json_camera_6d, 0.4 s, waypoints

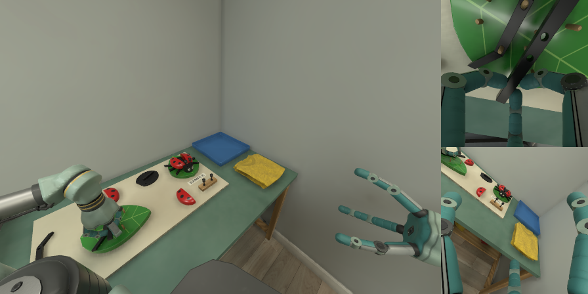R 294 136 333, -75 -24 62, 63 -55 55, 142, tips 0 -82 147, 71 41 147, -71 41 147. L -374 293 513, 0 85 53, 2 -53 85, 16, tips 0 16 131, 16 -9 132, -12 -5 132. Base. Camera 584, 0 -85 -53
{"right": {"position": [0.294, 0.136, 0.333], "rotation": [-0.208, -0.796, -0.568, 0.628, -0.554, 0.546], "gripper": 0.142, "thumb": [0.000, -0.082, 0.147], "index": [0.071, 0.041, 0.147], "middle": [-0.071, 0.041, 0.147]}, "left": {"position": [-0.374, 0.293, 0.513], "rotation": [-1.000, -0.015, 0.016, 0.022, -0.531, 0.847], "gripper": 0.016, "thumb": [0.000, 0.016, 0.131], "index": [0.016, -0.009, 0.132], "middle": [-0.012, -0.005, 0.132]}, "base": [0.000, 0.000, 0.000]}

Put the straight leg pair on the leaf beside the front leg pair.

{"right": {"position": [0.294, 0.136, 0.333], "rotation": [-0.208, -0.795, -0.569, 0.628, -0.555, 0.545], "gripper": 0.142, "thumb": [0.000, -0.082, 0.147], "index": [0.071, 0.041, 0.147], "middle": [-0.071, 0.041, 0.147]}, "left": {"position": [-0.373, 0.304, 0.519], "rotation": [-1.000, -0.015, 0.021, 0.026, -0.529, 0.849], "gripper": 0.001, "thumb": [0.000, 0.015, 0.131], "index": [0.010, -0.007, 0.129], "middle": [-0.008, -0.006, 0.130]}, "base": [0.000, 0.000, 0.000]}
